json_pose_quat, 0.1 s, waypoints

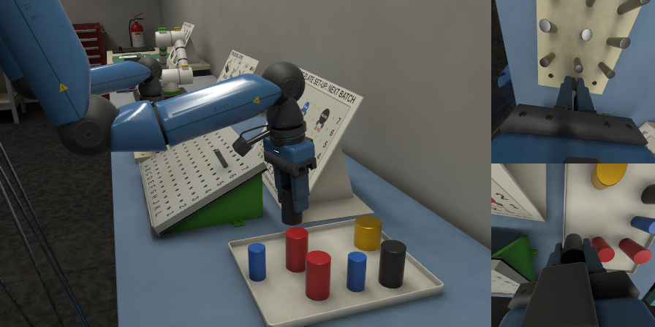R 494 -361 100, 10 -1 -100, -8 -100 0, 39. L 518 278 46, 0 0 -100, 94 -34 0, 11. Base. Camera -27 -945 474, 54 76 -36, 81 -59 -4
{"right": {"position": [0.494, -0.361, 0.100], "rotation": [0.002, 0.998, -0.042, 0.048], "gripper": 0.039}, "left": {"position": [0.518, 0.278, 0.046], "rotation": [0.002, -0.819, -0.574, 0.000], "gripper": 0.011}, "base": [0.000, 0.000, 0.000]}

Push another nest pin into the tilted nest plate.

{"right": {"position": [0.494, -0.361, 0.101], "rotation": [0.002, 0.998, -0.042, 0.046], "gripper": 0.029}, "left": {"position": [0.516, 0.269, 0.098], "rotation": [0.001, -0.819, -0.574, -0.001], "gripper": 0.000}, "base": [0.000, 0.000, 0.001]}
